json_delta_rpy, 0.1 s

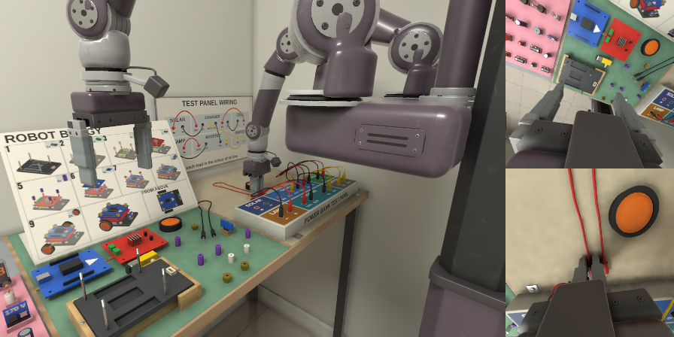R 465 -87 14, 0 0 -100, 14 -99 0, 12. L 309 401 233, 1 0 -100, 30 -95 0, 94. Base. Camera -158 550 358, 68 -68 -27, -70 -71 1

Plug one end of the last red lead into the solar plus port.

{"right": {"grip": 0.09}}
